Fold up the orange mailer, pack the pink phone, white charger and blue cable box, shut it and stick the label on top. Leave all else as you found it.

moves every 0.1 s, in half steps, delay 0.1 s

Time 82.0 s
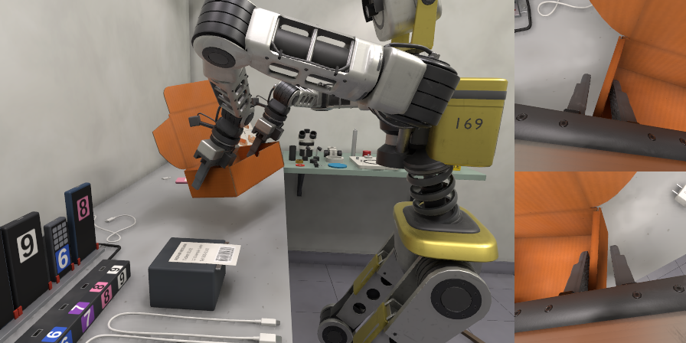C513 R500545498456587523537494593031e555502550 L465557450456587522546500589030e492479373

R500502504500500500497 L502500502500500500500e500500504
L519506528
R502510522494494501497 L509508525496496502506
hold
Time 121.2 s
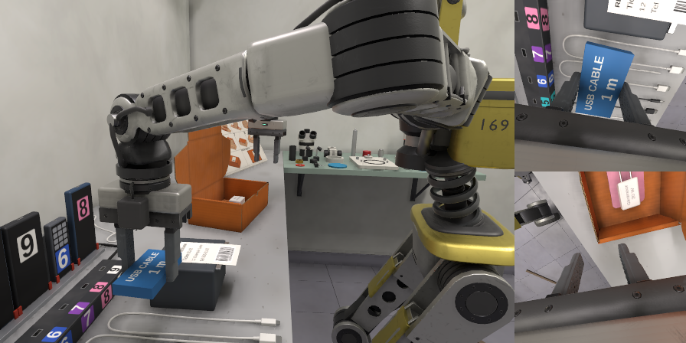C513 R511551507500600499405500533051e569498550 L467562360500600500599500484054e525491320

L513492606500504498500
L513496606500504498500
L513498606502504500500
L513500606502504500500e455488559
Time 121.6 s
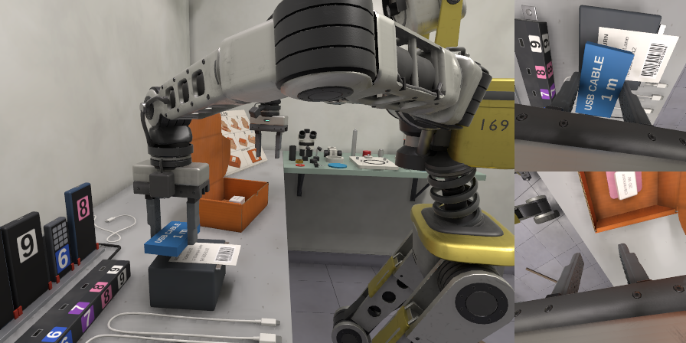C513 R511550508500600500405500533051e570497551 L470561384500600500598500481054e515489330

L513502604500504500500e457484566
L511500606500504500500
L513500606500504500500
L511500606502506500500
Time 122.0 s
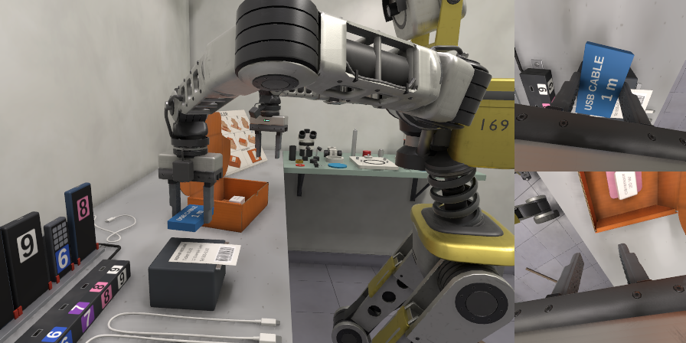C513 R511550508500600500405500533051e570497550 L473561407500600499598500478054e506487346

L511498606e471496581
L511498606500504500500e477496586
L513500606500504500500e480504590
L513500606500504500500e486508593
